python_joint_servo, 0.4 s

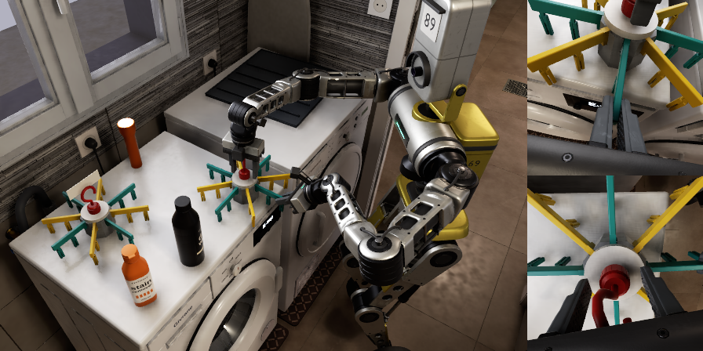R joints 90 6 -78 58 -96 100 166, 543 -28 1021, 0 0 -100, -90 43 0, 59. L joints 91 45 -108 131 31 -52 -106, 437 49 973, 62 -44 -65, -58 -81 0, 7. Torso joints 426. Base. Camera 544 935 1915, -4 -72 -69, -100 6 0
right.servo_j([1.571, 0.109, -1.369, 1.005, -1.679, 1.743, 2.900])
right.gripper.move(0.059)
left.servo_j([1.596, 0.784, -1.880, 2.282, 0.548, -0.913, -1.858])
left.gripper.move(0.007)
torso.move(0.426)
base.move(0.000, 0.000, 0.000)

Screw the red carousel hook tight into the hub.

right.servo_j([1.577, 0.117, -1.387, 1.012, -1.664, 1.725, 2.221])
left.servo_j([1.596, 0.782, -1.880, 2.282, 0.550, -0.914, -1.858])
left.gripper.move(0.006)
